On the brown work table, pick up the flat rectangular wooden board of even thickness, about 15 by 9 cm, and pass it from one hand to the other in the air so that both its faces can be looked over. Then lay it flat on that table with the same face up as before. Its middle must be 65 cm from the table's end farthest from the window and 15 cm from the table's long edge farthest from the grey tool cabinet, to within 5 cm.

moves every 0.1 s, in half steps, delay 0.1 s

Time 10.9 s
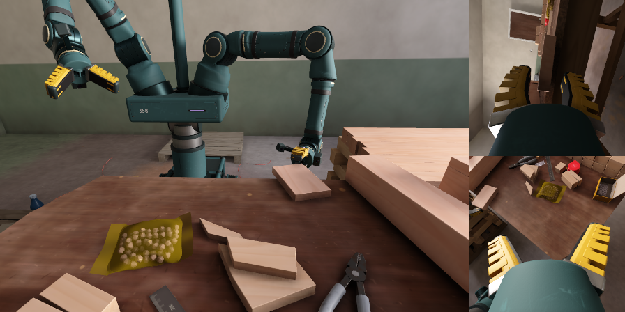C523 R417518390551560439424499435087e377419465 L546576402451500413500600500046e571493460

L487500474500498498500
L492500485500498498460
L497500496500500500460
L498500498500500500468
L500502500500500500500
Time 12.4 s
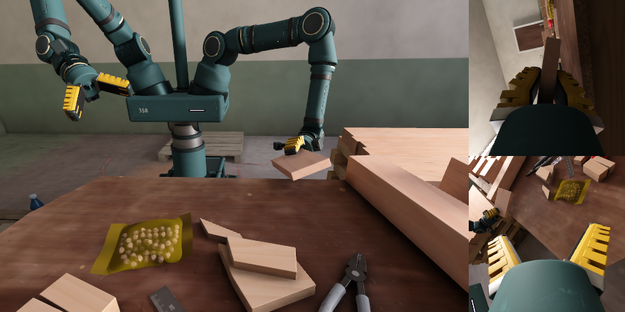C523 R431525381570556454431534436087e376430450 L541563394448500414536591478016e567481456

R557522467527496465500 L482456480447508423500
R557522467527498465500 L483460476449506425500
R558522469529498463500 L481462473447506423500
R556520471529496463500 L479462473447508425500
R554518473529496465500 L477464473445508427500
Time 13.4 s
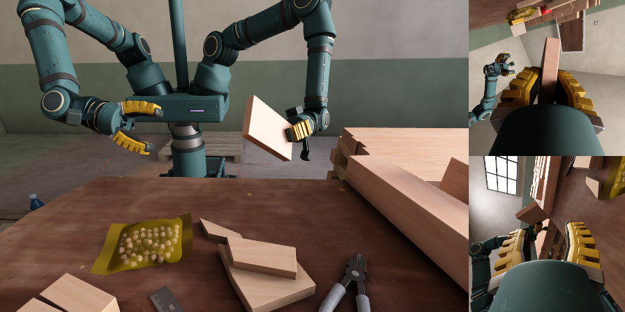C523 R462535365597516481479593469053e387468424 L530543380437500422565445447016e558465450

R555512479527498465500 L469472460440508430500
R551510478526498467500 L469474460442506432500
R547506482526498469500 L469476462443506438500
R540506485522498472500 L474482466452506448500
R530504490515498480500 L481488475466504463500
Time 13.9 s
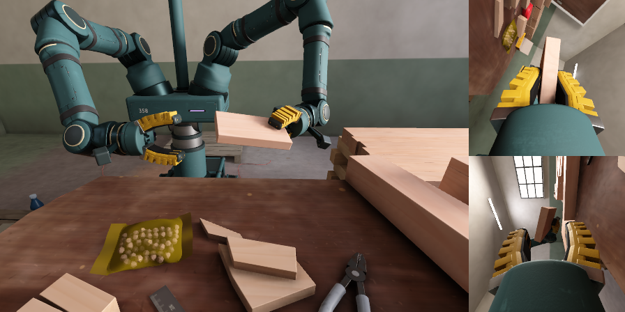C523 R475537359598491485508599491053e394487420 L522536369432499427516402486016e553462445

R519502494510498487500 L488490484477502477500
R508500497505500495500 L495496495489500489500
L498498500
L500500500500500500500
hold
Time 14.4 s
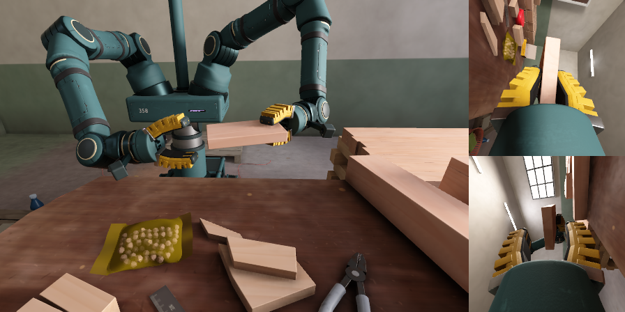C523 R478538358598484485516599498053e396491419 L520535367431500427500400500016e552462445

R502500498 L500500500
R515502494
R531502492500500500496
R548500490
R558496487e550514500
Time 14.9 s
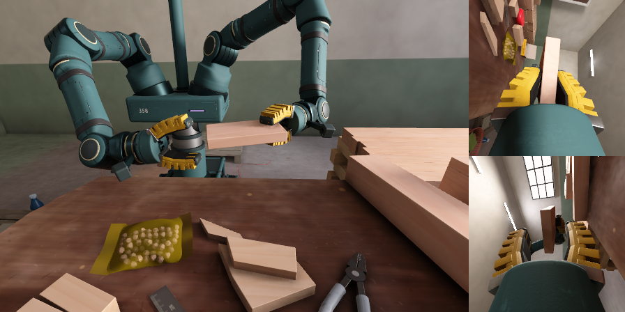C523 R481538357598484485516599498053e399492419 L520535367431500428500400500016e552462445

R558494489
R551492492500500500493
R533494494
R519496496500502500460
R508498499500502500460
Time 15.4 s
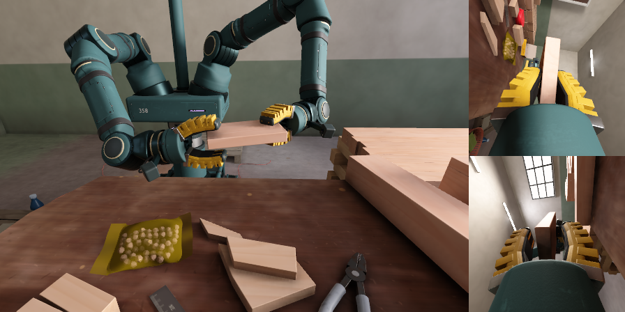C523 R494537355598484486516599498045e410496420 L520535367431500428500400500016e552462444

R504500501500500500468
hold
hold
hold
hold
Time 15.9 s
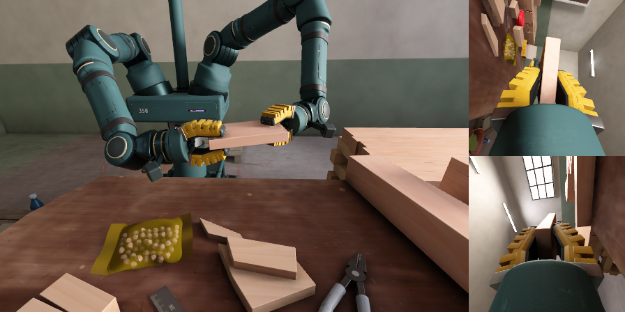C523 R495537354598484485516599498017e410496420 L520535367431500427499400500016e552462445

hold
L496498499500502502533
hold
hold
hold
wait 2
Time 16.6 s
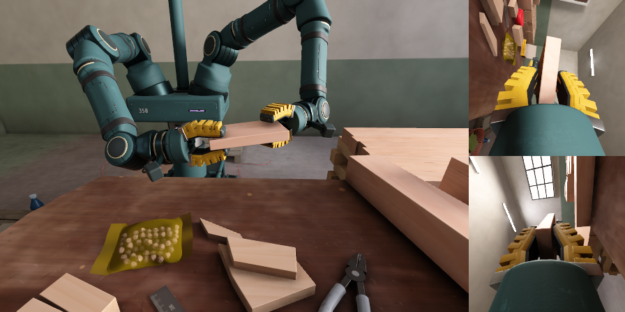C523 R495537355598484485516599497017e410496420 L520535367431500428500400501044e552462444

R496498501 L509500509502500500508
R488500502 L523500525
R483502508494502501500 L541498541500500500521
R482504516483504504500 L552498553
R485504526466506510500 L561492560500498500509
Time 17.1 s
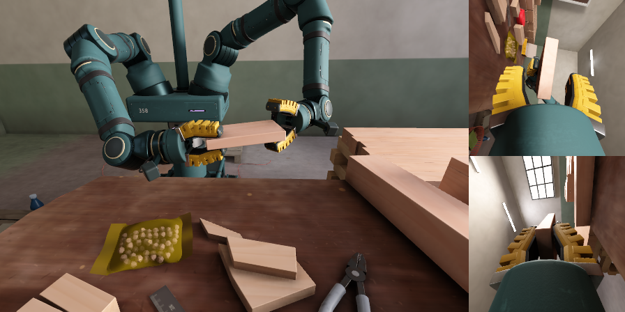C523 R493537355598484485515599496017e408495419 L524535371431500428500400500070e554461447

R489506537452508516500 L564486567500496500500
R492506545437508520500 L566480569500494500500
R495508554426508525500e480456501 L570478569500494500500
R499510556420508526500e483456504 L570474567500494500503
R501512557416506528500 L572472568500492500500
